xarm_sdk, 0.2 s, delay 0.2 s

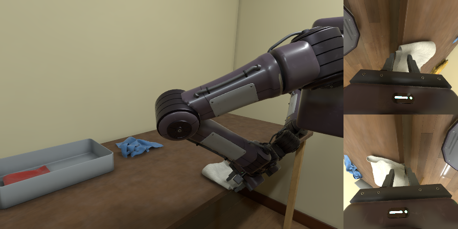R 321 -46 816, 56 21 -80, -82 0 -57, 36. L 321 53 816, 56 -21 -80, 82 0 57, 36. Base. Camera -65 744 1271, 71 -66 -25, -68 -73 2
right.set_servo_cartesian([321.2, -46.3, 815.6, -144.6, 9.7, -82.9])
right.set_gripper_position(277)
left.set_servo_cartesian([320.9, 53.2, 815.8, 144.4, 10.1, 83.1])
left.set_gripper_position(279)
base.move(0.0, 0.0, 0.0)

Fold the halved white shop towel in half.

right.set_servo_cartesian([321.0, -46.4, 815.2, -144.5, 9.8, -82.9])
right.set_gripper_position(0)
left.set_servo_cartesian([320.5, 54.0, 816.3, 144.4, 10.2, 83.2])
left.set_gripper_position(1)
base.move(0.1, -0.2, 0.0)
